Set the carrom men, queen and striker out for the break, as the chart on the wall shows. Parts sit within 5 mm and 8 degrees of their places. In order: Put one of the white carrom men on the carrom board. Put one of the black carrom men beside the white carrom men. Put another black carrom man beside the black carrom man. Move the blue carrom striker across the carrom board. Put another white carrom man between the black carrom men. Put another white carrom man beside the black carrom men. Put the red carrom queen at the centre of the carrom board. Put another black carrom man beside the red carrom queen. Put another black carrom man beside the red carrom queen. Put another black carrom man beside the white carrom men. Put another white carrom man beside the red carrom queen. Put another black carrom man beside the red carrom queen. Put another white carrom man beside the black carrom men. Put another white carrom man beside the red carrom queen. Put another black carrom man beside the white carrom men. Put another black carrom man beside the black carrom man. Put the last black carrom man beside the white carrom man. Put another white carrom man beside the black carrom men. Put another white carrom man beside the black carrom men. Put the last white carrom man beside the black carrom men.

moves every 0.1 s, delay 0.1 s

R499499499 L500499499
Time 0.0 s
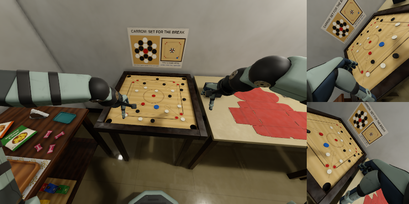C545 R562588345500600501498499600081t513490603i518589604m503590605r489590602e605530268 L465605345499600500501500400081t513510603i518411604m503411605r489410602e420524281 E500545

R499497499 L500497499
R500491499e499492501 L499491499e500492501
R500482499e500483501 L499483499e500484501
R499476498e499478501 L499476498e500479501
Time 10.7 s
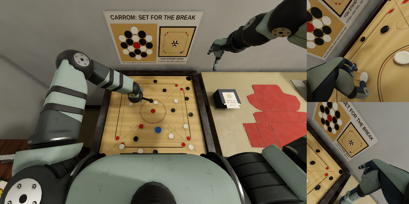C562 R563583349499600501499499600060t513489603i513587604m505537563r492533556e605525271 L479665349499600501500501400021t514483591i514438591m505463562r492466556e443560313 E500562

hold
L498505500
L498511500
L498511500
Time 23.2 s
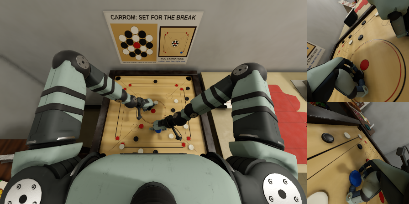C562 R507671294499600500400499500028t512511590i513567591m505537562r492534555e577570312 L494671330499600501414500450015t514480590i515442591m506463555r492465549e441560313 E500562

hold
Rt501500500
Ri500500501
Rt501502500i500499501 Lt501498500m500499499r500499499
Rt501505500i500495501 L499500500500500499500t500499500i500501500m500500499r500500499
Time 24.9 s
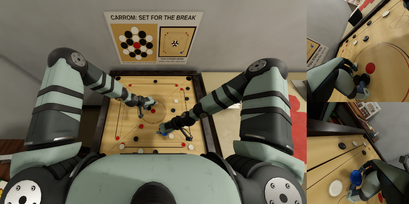C562 R520664287500600500402500482022t514515590i514563591m505537556r492534550e587561307 L496666332500600500419500441020t513484590i514438591m506464559r492466553e441557313 E500562

R530499481500487500500m500500498r500501498e520495488 L512498511501485500500
R530500481500487500500 L512499511500484500500m500499501
R529500481500487500500 L512499511500484500500
R527502483500488500500 L510501510500486501500
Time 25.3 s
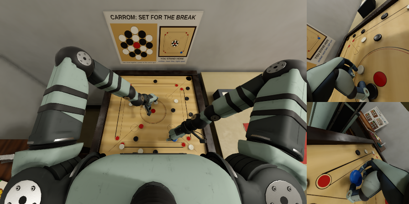C562 R533664279499600500407499463022t513515591i514563591m505537554r492535548e594558302 L501665338500600501435501424021t513484590i514438592m506464562r492466555e447557313 E500562

R522505486499490500500 L508503508500488501500
R516508489499493499500 L506505506501491500500
R511508492500495499500 L504507504501494500500
R506505495 L501505501500497500500
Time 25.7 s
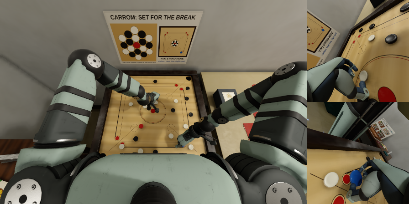C562 R542667274500600499413499451022t513515591i514563591m505537554r492535548e596559301 L504667341499600501449501414021t513484590i514438592m506463562r492466555e452561313 E500562

hold
hold
hold
hold
R499499500
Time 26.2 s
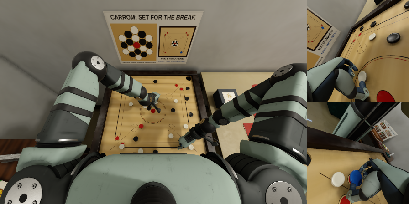C562 R544668273500600500414500449022t513515591i514563591m505537554r492535548e597559301 L504668342499600501450500413021t513484590i514438592m506463562r492466555e453561313 E500562

R499501500 L500501499
R500505499 L499504499
R501507499 L499507499
R500506499 L499509499
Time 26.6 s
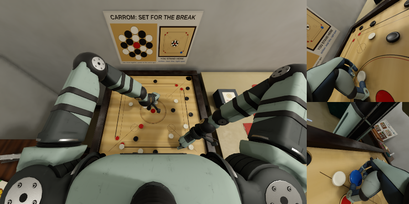C562 R544670274500600500414500449022t513515591i514563591m505537554r492535548e597561301 L504670342499600501450500413021t513484590i514438592m506463562r492466555e453563314 E500562

R499504499 L499508499
hold
hold
Lt500500501i499498501
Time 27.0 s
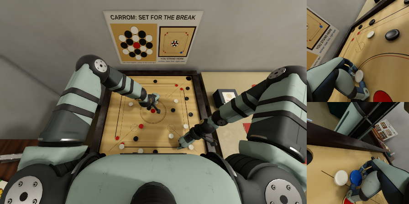C562 R544671274500600500414500449022t513515591i514563591m505537554r492535548e596562302 L505671342500600501450501413020t513483590i514439591m506463562r492466555e453564314 E500562

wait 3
Li499498502
hold
Lt501500501
hold
Li500497502
R499500500 Li499497502
hold
Lt501498500i500500501
R499499499501500500500t500501500i500499500 L499504498499500500500t501495500i501504501
Rt500499500i500501500
L498504498i500505500
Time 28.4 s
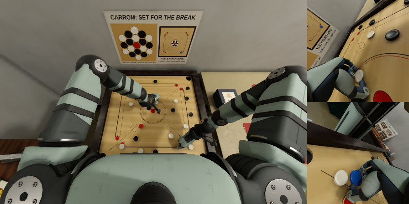C562 R544671274500600501414500450023t513515591i514563591m505537554r492535548e596562302 L505671342500600501450501413017t514481590i514440591m506463562r492466555e453564314 E500562

Rt500499500i500501500 L498503498t499500500i500501500
Rt500498500i500501500 L498499498t500498499i500503499m500500498r500500498
R499499500t499497500i500503500 L498494497m500500497
R499496499 L498489497500497500500t500496499i500504499r500500497
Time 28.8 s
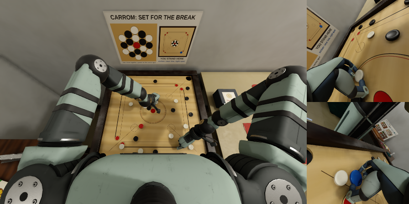C562 R544671274500600501414500450025t513513591i514565591m505537554r492535548e596562301 L504671342500600501450500413016t514480590i514442591m506463561r492466555e453563314 E500562

R499492499m500500503r500499502 L497487496500494500500m500500497
R501489505501502499500i499500500m500500505r500499504 L497490494500491500500m500500497r500500498
R503488513500504499500m500499506r500499505 L496494493500488500500r500500498
R505489521500506500500m500500505r500500505 L496497491500485500500m500500497r500500498
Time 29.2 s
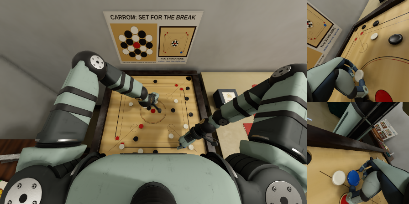C562 R544667275500600501413501451028t513511591i513567591m505537557r492534551e597557300 L504666340500600500460500408015t514480590i514442591m506463558r492466552e454560313 E500562

R506490527500508500500 L495499491500484500500
R507494531500509500500m500500502r500500502 L495500490500484501500m500500498r500499498
R508498533500510500500 L495500490500485501500
R507503531500509501500 L496500491501486500500
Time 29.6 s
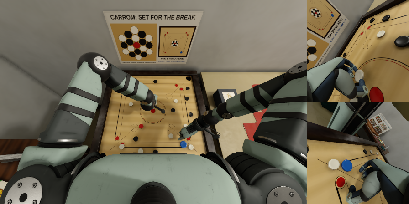C562 R547664288500600500407500462028t512511591i513567591m505536562r492534555e600553297 L502666336499600500482500402015t514480590i514442591m506463555r492466550e458563313 E500562

R506506527500508500500 L496500493501487500500
R505507519500506500500 L497503495500491500500
R503507513500504500500 L498505496500494500500r500499499
R501505506 L499504497
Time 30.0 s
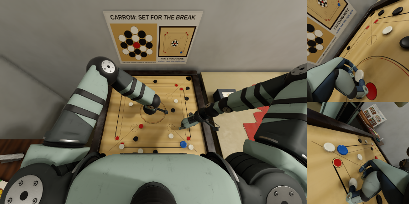C562 R550666298499600500404499472028t512511591i513567591m505536562r492534555e600555297 L500667334499600501499501400015t514480590i514442591m506463555r492465549e462566313 E500562

hold
L499500499
hold
hold
hold
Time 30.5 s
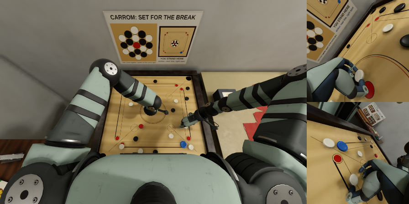C562 R550667300500600500404500473028t512511591i513567591m505536562r492534555e600556297 L500668334499600501500501400015t514480590i514442591m506463555r492464548e462567313 E500562

R499502500t501504500i500497500 L499503500
R500506501501500500500t500502500i500499500 L498507500
R500508501t501505499i501496499m500500499r500500499 L497507499e496509502
R500509500t500502500i500498500m500500501r500500501 L496505499e495507502
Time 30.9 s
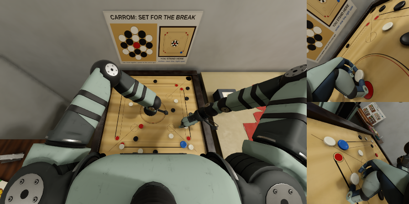C562 R550670300500600501404500473024t513514591i513565591m505536562r492534555e600558298 L500670334499600501500501400015t514480590i514442591m506463555r492464548e461569313 E500562

Rt500499500i500499500 L497503499
R499501499t500502500i500497500m500500499r500500499
Ri500497500m500500497r500500497 L499500498500499500500
hold
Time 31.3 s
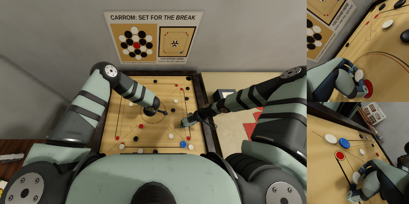C562 R550671300499600501404500473020t513516590i514561590m506536561r492534554e600559298 L499671334499600501501501400015t514480590i514442591m506463555r492464548e461570313 E500562

Rt501503500i500497500m500500497r500500498
Rt501503500i500497500m500500497r500500498 Li500503500
R499501499500501499500t501503500r500500498 Lt500499500i500501500
R499502499t500503500i500497500m500500497r500500498 Lt500501500i500499500
Rt500503500r500500498
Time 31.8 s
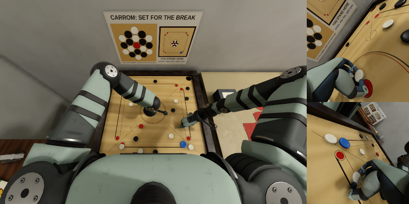C562 R550671300500600501403500474016t514519590i514558590m506536557r492534551e600559299 L499671334499600501501501400015t514480590i514441591m506463555r492464548e461570313 E500562

R500501499r500501498 Lt500501500i500499500
R500497499t500504500i500497500m500501498e502499498 Lt500502500i500499500
R499492500e502497497 Lt500503500i500498500
R494488504500502500500e502493497 L499497500i500497500
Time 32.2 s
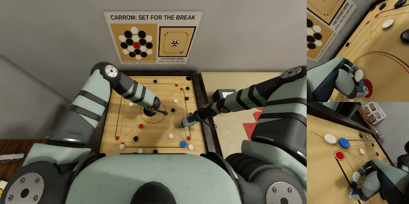C562 R550670300500600501403500474015t513520590i514558591m506537555r492535549e600558298 L499671334499600501501501400017t514481590i514440591m506463555r492464548e461570313 E500562

R488487509500505500500e498493500 L499493499500501500500
R481487514500508500500e495495503 L497489495500503500500m500500502r500501502
R475488520500511500500 L494487490500506500500m500500505r500501504
R471493523500513500500 L491487485500509499500i500500501r500502505
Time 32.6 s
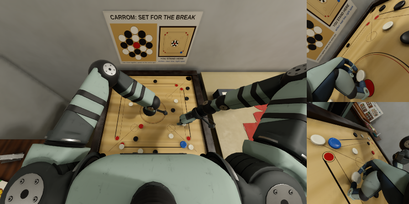C562 R544665305500600501401500483016t513520591i514558591m506537554r492535549e599556298 L499668332499600501498501400021t514483590i514438591m506463556r492465549e459566313 E500562

R469498525500514500500 L489489481500512500500m500500505r500501504
R468499526501514500500 L488494478500515500500r500501503
R468499526501514500500 L487498475500516500500m500500502r500500502
R468500525501514501500 L486499475500516500500m500500501r500500502
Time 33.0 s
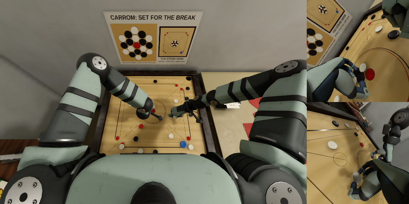C562 R531664316500600501400500504016t513520591i514558591m506537554r492535549e591559304 L494665324499600501478501402021t514484590i514438592m506463561r492466554e452561313 E500562

R468500526501514501500 L486500474500517500500
R468499526500514500500 L486500474500517500500
R468499525500514500500 L486500474500516500500
R468499525501514500500 L487499475500516500500m500500501e470500498
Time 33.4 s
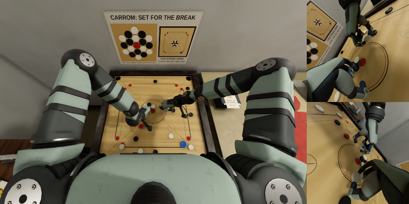C562 R517664328499600500403499525016t513520591i514558591m506537554r492535549e582562309 L489665313499600501454500411021t514484590i514438592m506463562r492466556e443559313 E500562

R469500525501514500500e477511509 L488499476500516500500e467505497
R472502523501513501500 L489502478500515500500
R476505519501511501500 L490505480500513500500
R482507514501508500500 L493507485500510499500
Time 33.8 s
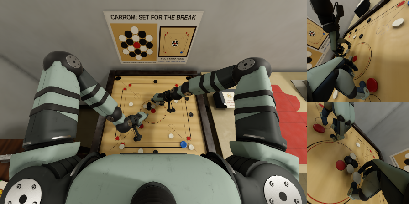C562 R504665339499600501410498544016t513520591i514558591m506537554r492535549e572566313 L484665303499600501436500423021t514484590i514438592m506463563r492466556e431562311 E500562

R488508509500505500500 L496508490500507499500
R494504504500503500500 L498505495
hold
hold
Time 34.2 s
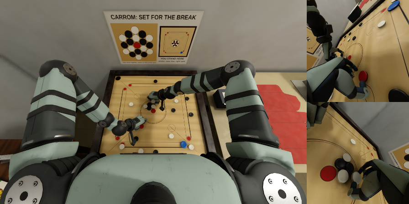C562 R499667342499600501413499550016t513520591i514558591m506537554r492535549e569568314 L482668300500600501430500429021t514484590i514438592m506463563r492466556e427567310 E500562

hold
hold
L500500499
R501500499
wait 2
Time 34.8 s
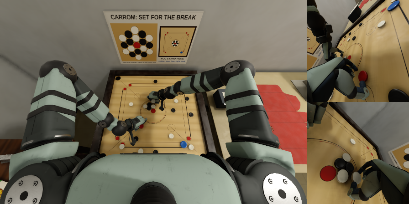C562 R500667342499600501413498550016t513520591i514558591m506537554r492535549e569568314 L482668300500600501430501429021t514484590i514438592m506463563r492466556e426567311 E500562

hold
R501504499 L500502497
R501508499 L500505496499500500500
R500507498 L500508497
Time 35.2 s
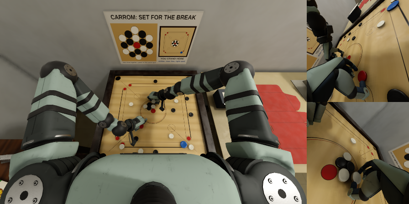C562 R500669342499600501413499550016t513520591i514558591m506537554r492535549e568570314 L482669299500600501430500429021t514484590i514438592m506463563r492466556e427568311 E500562

R499504498 L500509498
R499502498 L500506499
R500501498
Li499499501
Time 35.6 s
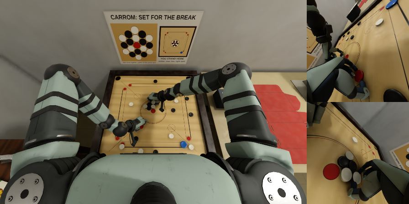C562 R499671342499600501413498550015t513520590i514558591m506537554r492535549e568571314 L482671299500600501430500429020t514483590i514438591m506463563r492466556e427571311 E500562

hold
Rt501503499r500501499 Lt500499500i500501501
Rt500501500i500499500r500500499 Lt500495500i500504501
Rt500499500i500501500r500499500 L499503499
Rr500499501 Li500504501
Rt500498500i500501500r500500501 L499502498t500501501i500500501
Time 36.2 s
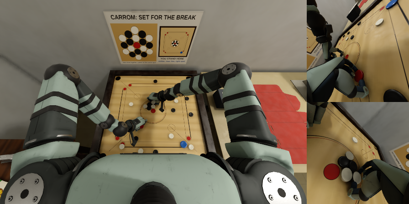C562 R499671342499600501413498550017t513519590i514559591m506537554r492534549e568571314 L482671300500600500430500429016t514480590i514441590m506463563r492466556e427571311 E500562

Ri500501500 L499498498t500499500i500502500m500500498r500500498
R500500499t500497500i500502500 L500493499500501501500t500498500m500500497
R500497499t499497500 L503489503t501496499i501504499r500500497
R502493498i499502501 L506487508500502500500t501496499m500500497
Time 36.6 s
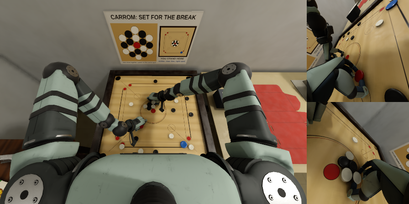C562 R500670342499600501413499550020t513517590i514561590m506537554r492535549e568570314 L483669300499600501429500429016t514480590i514442591m506463560r492466554e428567311 E500562

R507489496500503501500m500500502r500499502 L510487512500504500500i501504499m500500497r500500498
R513487494500506500500t501500501m500500505r500499504 L512489516500505500500t500496499r500500498
R521487490500509500500m500499506r500499505 L515493519500506500500i500504499m500500497r500500498
R527489487500512500500t501501500m500499506 L516497521500507500500r500500498
